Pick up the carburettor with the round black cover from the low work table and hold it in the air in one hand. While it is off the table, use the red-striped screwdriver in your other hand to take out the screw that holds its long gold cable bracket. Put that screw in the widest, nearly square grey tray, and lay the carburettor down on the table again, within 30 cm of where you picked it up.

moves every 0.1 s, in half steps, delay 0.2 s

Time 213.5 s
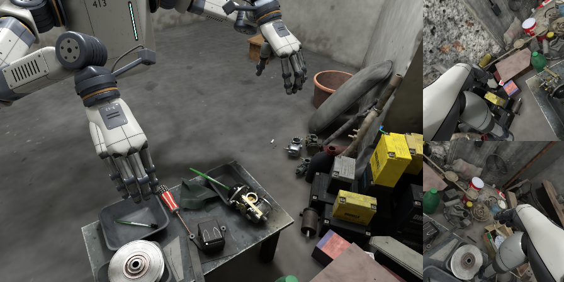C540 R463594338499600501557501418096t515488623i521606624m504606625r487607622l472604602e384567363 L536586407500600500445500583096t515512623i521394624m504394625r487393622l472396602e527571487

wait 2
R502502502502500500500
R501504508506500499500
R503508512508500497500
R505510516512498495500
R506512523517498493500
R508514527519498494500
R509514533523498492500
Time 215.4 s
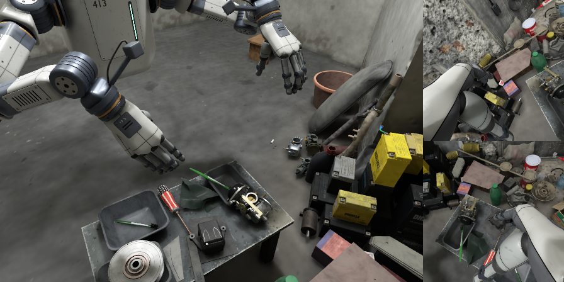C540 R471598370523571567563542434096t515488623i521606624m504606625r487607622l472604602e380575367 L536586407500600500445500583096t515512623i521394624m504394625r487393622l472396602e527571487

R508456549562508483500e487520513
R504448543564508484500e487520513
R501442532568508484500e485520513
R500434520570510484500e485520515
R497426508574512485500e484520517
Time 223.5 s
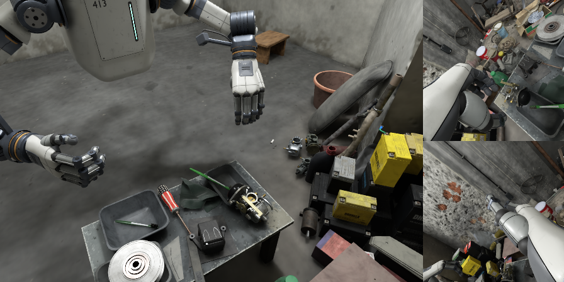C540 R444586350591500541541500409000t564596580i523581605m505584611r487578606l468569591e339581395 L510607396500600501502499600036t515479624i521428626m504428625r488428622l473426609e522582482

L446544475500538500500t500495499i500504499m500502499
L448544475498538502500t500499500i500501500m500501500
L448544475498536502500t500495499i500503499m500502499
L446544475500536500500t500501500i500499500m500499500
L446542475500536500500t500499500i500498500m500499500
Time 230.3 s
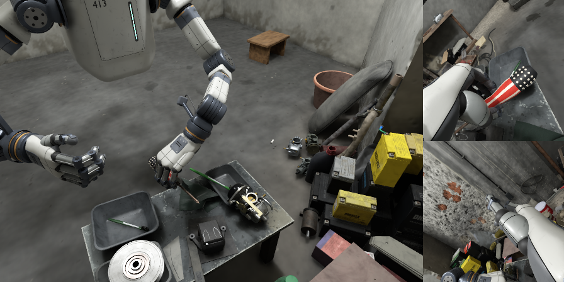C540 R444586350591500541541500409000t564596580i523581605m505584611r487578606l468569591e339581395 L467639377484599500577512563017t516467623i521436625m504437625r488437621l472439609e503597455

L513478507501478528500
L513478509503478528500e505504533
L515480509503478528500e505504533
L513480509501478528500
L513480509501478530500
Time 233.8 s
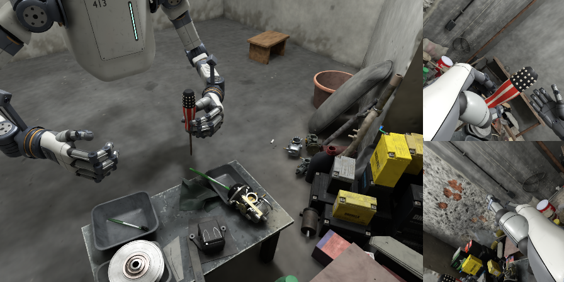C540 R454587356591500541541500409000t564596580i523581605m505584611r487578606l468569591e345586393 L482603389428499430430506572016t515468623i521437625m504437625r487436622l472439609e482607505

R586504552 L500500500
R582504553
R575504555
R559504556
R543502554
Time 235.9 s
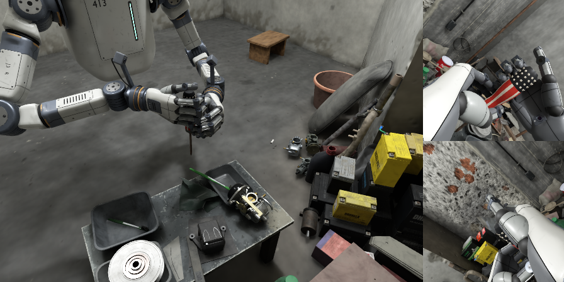C540 R492587397591501541541499409000t564596580i523568598m505569603r488565598l469570591e374594381 L482603389428499430430506571016t515468623i521437625m504437625r487437622l472439609e483606505

Ri500493490m501493489 Lt503472489i500513495m500506498
Ri500499499m500494489
Ri500499499m500498497r500498498l500495496
Ri500499499m500499499r500498498
Ri500499498m500499499r500497498l500495496
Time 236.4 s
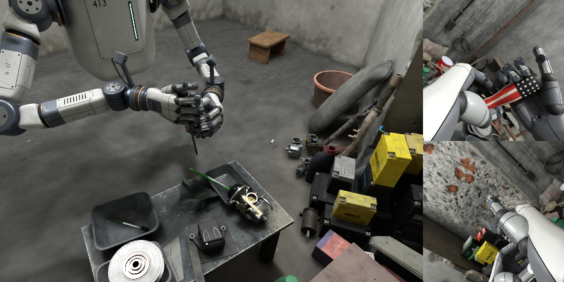C540 R492587397591501541541499409000t564596580i523557585m505556587r487563597l469569591e374594381 L482603389428499430430506572017t513469624i521438625m504437625r487436622l472439609e482606505

Ri500499498r500497497l499496498
Ri500498497m500499497l499496498
Rm500498497r500497497l499496498 Lt505472489
Rr500497497l500496498
Ri500499498m500499497
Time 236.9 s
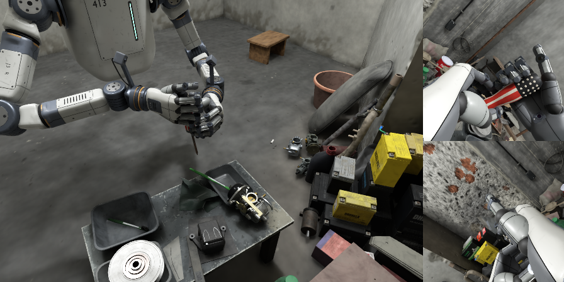C540 R492587397591501541541499409000t564595580i522556583m505555586r487558592l470565586e375594381 L481603389428500430431506572017t513469624i521438625m504437625r487436622l472439609e482606505

Ri500499498m500499497
Ri500499498r501498498
Ri500499498m500499497
Ri500499498m500499497r500498498 Lt504478492i499510496m501505498r500504499
Ri500499498r500498498 Lt501492498i500503499m500502499r500501500
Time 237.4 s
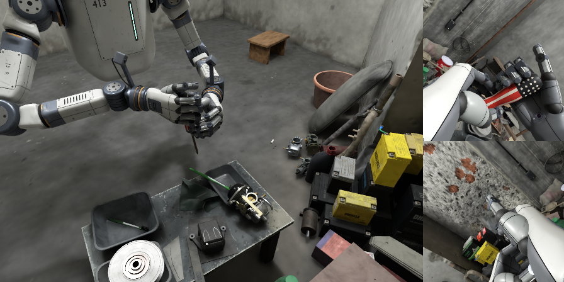C540 R492587397591501541541499409000t565595580i522554581m505554584r488556589l470563585e375594381 L481603389428500430431506572017t513469624i521438625m504437625r487436622l472439609e482606505

Ri500499498m500499497 Lt500501500i500499500m500499500r500499500l500499500
Ri500499498r500498498 Lt500503500i500497500m499497500r500497500l500496500
Ri500499498m500499497r500498498 Lt501504500i500494500m500495500r500495500l500494500
Ri500499498m500499497 Lt502510500i500486501m500490501r500490500l500485500
Ri500499498r500499498 Lt503510500i501484501
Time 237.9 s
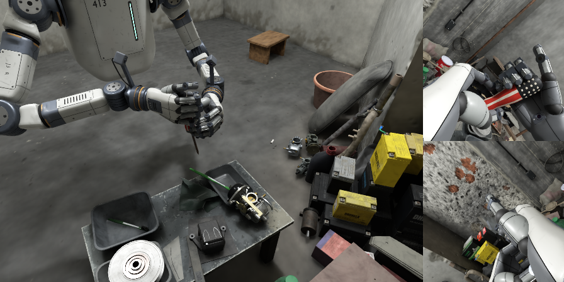C540 R492587397591501541541499409000t565595580i522553579m505553582r488553586l470562585e375594381 L482603389428499430431506572022t513473624i521437624m504436625r487434622l472437610e483606505

Ri500499498m500499497r500499498 Lt502507500i501485500m500494500
Ri500499498r500499498 Lt501501500i501488500
Ri500499498m500499497r500499498l499498499 Li501489500
Ri500499498r500499498 L506498503t500501500i501487500m500496500r500497500l501497500
Ri500499498m500499497r500499498 L524498522i501488500
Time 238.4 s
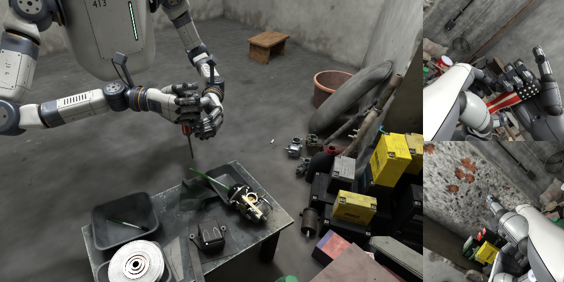C540 R492587397591500541541499409000t565595580i522552578m505552580r488551583l471562585e374594381 L482603389428499431431506572042t515483624i521426624m504426625r487425622l472423610e483606505

Ri500499498r500499498l499499499 L544500544t500505500i501490500m500494500r500495500l500495500
Ri500499497m500499497r500499498l500499499 L555502557i500503501
Rr500499498 L551502553i500507501
Rr500499498l500499499 L531502533
Ri500499497m500499497r500499498l500499499 L511500511
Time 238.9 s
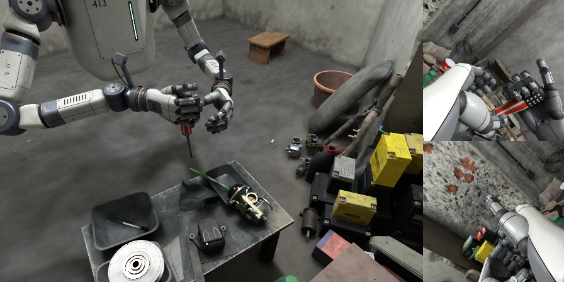C540 R492588397591500541541500409000t565595580i522550576m505550578r488549580l470560583e374594382 L491603399428499430430506572055t515486624i521413625m504420625r487420622l472418610e482604511

Rr500499498 L502500500i500502500
Rr500499498l500499499
R498498496m500499497r500499498 L502500498t500506500i500495500m500494500r500494500l500494500
R492490477500504500500i500499497r500499498l500499499 L515500493511504493500t500518500i500482500m500482500r500482500l501486497
R484480456500506502500r500499498 L531502489523506486500t500518500i500484500m500482500r500482500l501487496
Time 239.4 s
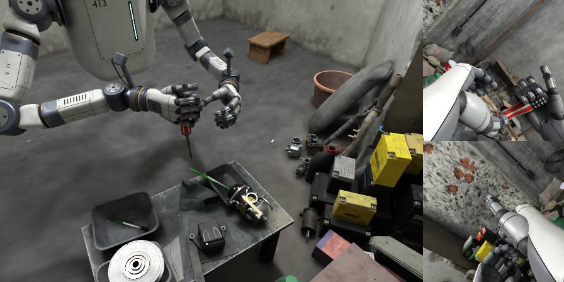C540 R492588397591500541541500409000t565595580i522549575m505549577r488548578l470558582e374594381 L494603401428499430430506572052t515487624i521420626m504419625r487419622l472417610e482603511

R481476448500506504500r500499498l500499499 L539500485528506482500i500488499l500490496e606440505
R481476446502506504500m500500497r500499498 L539498485530506483500e604432499
R481476446502506502500r500499498l500499499 L539500485530506483500e593430488
R479476446500506502500r500499498 L538500483528506482500e582432481
R479476446500506504500m500500497r500499498l500499499 L540500483528506482500
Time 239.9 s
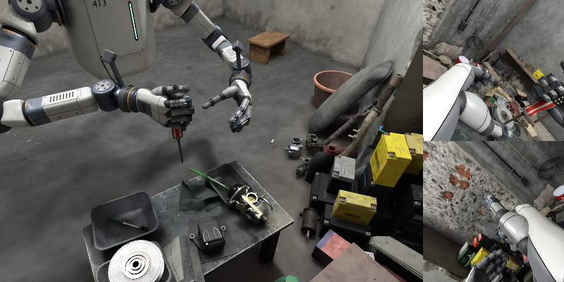C540 R487583385593502536536502407000t565595580i522548574m505548577r488546577l470557581e368585376 L503604398426524437435499576089t515505624i521402625m504401625r487401622l472402606e507589511

R481476446502506504500 L538502483530506483500
R481474446500506504500r500499498l500499499e480452482 L534502481530506483500
R479476446500508504500m500500497e480444480 L532502479528506482500
R479476446500508502500i500500497r500499498l500499499e482440480 L528504476528506482500
R482478450502506502500e483448486 L524506474530506483500
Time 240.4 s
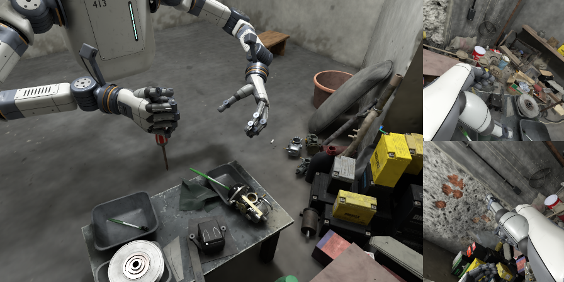C540 R482576370595505531531503405000t565595580i522547574m505547576r488545576l470556580e362573371 L512606394428551452439488579090t515505624i521401625m504401625r487401622l472401605e520577502

R489486467m500500497r500499498e489466493 L523504470530506483500
R495496490i500500497l500499499 L521504468528506482500
Rr500499497 L517506467528506482500
L515506467528506482500
Ri500500497m500500497 L513508463530508483500
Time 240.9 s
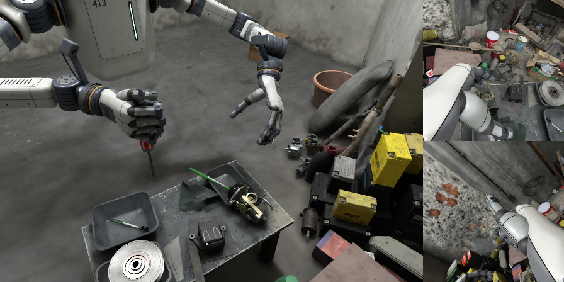C540 R479573361596506528528504404000t565595580i522547574m505547576r488544575l470555579e360566369 L519609387436572473441477578090t515505624i521401625m504401625r487401622l472401605e524577484

L510508461530508483500
L508508459528506482500
Rm500500496 L508510461528506482500
Ri500500497 L508512461528506482500
L506510458528508482500
